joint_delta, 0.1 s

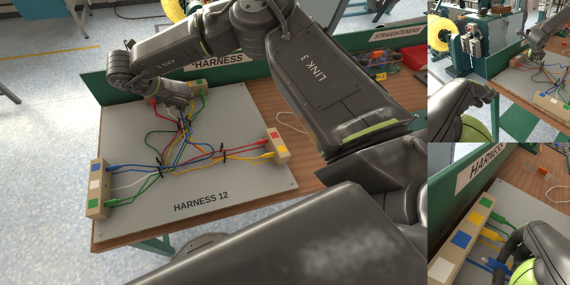R joints 101 4 -119 76 -92 97 -10, 534 -91 37, 23 0 -97, -13 -99 -3, 0, tips 17 36 105, 19 57 108, 7 45 63, -10 42 57, -22 41 51. L joints -34 109 31 61 160 -96 -42, 395 457 257, -34 -51 -79, -77 64 -8, 96, tips 15 12 123, 21 -106 124, 4 -106 125, -13 -107 122, -28 -104 102. Torso joints 411. Base. Head -23 57. Camera 88 -24 487, 50 -22 -84, -39 -92 0

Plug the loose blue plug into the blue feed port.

R497509507487508494475500t503521487i505478484m500500500r500500500l501499500 B500500500 E500500
